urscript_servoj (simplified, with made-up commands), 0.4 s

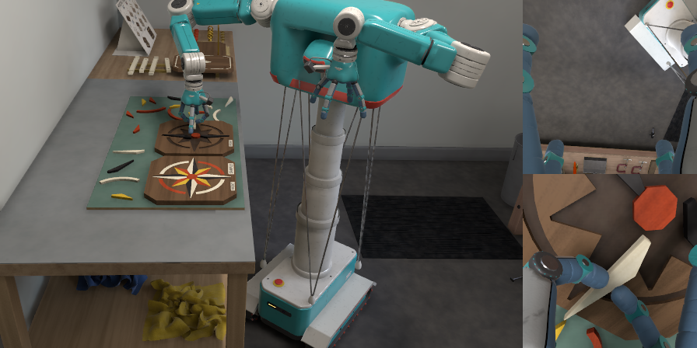R joints 34 80 -59 125 69 -71 111, 321 -364 45, 2 1 -100, 56 -83 0, 8, tips 0 -11 112, 89 0 115, 0 11 112, -85 0 116. L joints 79 58 -54 113 -81 103 -18, 405 207 293, 0 0 -100, 0 -100 0, 126, tips 0 73 123, 73 0 123, 0 -73 123, -73 0 123. Torso joints 540. Base. Camera 1548 732 793, -73 -47 -50, -57 82 5
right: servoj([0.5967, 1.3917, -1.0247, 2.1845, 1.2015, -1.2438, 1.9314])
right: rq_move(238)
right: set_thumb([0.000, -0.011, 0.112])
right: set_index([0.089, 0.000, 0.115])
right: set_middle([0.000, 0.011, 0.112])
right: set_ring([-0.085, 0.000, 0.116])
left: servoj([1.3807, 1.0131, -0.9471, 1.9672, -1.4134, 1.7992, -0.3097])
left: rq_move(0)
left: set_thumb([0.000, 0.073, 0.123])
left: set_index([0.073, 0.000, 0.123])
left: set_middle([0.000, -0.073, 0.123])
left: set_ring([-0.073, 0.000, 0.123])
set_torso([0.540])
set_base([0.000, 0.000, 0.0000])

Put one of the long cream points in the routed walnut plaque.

right: servoj([0.5886, 1.3785, -1.0312, 2.1740, 1.1858, -1.2387, 1.9359])
right: rq_move(255)
right: set_thumb([0.000, -0.007, 0.109])
right: set_index([0.090, 0.000, 0.114])
right: set_middle([0.000, 0.005, 0.108])
